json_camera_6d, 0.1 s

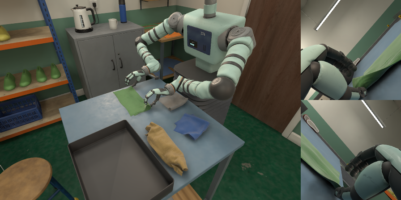R -125 -95 1035, -56 81 17, -60 -26 -76, 32, tips 13 17 104, 18 61 105, 4 61 105. L -8 18 881, -56 81 18, 68 32 66, 31, tips 13 -17 104, 18 -61 105, 3 -61 105. Base. Camera 576, -1 -80 -60
{"right": {"position": [-0.125, -0.095, 1.035], "rotation": [0.567, 0.529, -0.631, -0.602, -0.256, -0.756], "gripper": 0.032, "thumb": [0.013, 0.017, 0.104], "index": [0.018, 0.061, 0.105], "middle": [0.004, 0.061, 0.105]}, "left": {"position": [-0.008, 0.018, 0.881], "rotation": [-0.480, -0.492, 0.727, 0.675, 0.322, 0.664], "gripper": 0.031, "thumb": [0.013, -0.017, 0.104], "index": [0.018, -0.061, 0.105], "middle": [0.003, -0.061, 0.105]}, "base": [0.000, 0.000, 0.000]}

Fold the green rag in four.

{"right": {"position": [-0.127, -0.101, 1.043], "rotation": [0.567, 0.529, -0.631, -0.602, -0.257, -0.756], "gripper": 0.032, "thumb": [0.013, 0.017, 0.104], "index": [0.018, 0.062, 0.105], "middle": [0.004, 0.061, 0.105]}, "left": {"position": [0.000, 0.022, 0.876], "rotation": [-0.480, -0.491, 0.727, 0.675, 0.323, 0.664], "gripper": 0.031, "thumb": [0.013, -0.017, 0.104], "index": [0.018, -0.061, 0.105], "middle": [0.003, -0.061, 0.105]}, "base": [0.000, 0.000, 0.000]}
